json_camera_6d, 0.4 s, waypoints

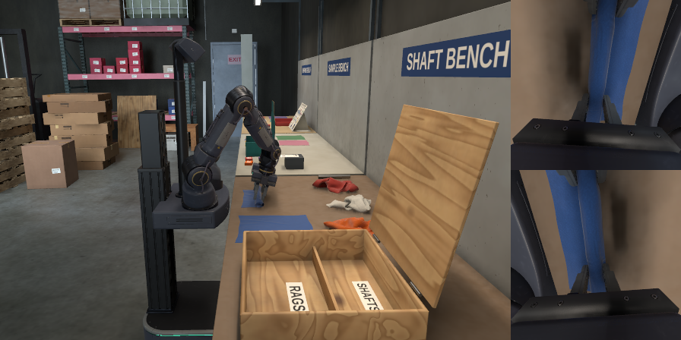R 17 128 1833, -24 95 22, 97 23 6, 26. L 16 94 1970, -24 94 22, -97 -23 -7, 26. Base. Camera 1374, -1 -97 -23
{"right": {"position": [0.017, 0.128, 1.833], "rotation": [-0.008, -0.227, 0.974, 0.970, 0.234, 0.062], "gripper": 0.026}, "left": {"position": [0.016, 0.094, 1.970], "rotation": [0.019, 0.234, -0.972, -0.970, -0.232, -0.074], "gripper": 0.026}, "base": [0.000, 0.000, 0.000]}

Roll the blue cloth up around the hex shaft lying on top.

{"right": {"position": [0.010, 0.127, 1.831], "rotation": [-0.006, -0.222, 0.975, 0.999, -0.038, -0.002], "gripper": 0.000}, "left": {"position": [0.009, 0.093, 1.970], "rotation": [0.026, 0.236, -0.971, -0.999, 0.043, -0.016], "gripper": 0.000}, "base": [0.000, 0.000, 0.000]}
